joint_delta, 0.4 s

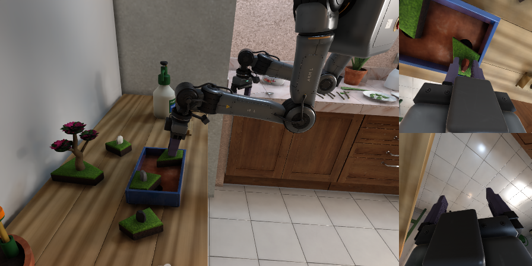R joints 10 -8 -41 94 3 -107 39, 390 51 966, 0 0 -100, 0 -100 0, 94. L joints -8 -5 42 111 16 -90 -5, 294 525 920, 13 16 -98, 81 -59 2, 31. Torso joints 581. Base. Camera -296 966 1397, 63 -61 -48, -67 -74 6

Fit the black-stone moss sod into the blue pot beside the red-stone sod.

L496515494530503462508500 B500500500
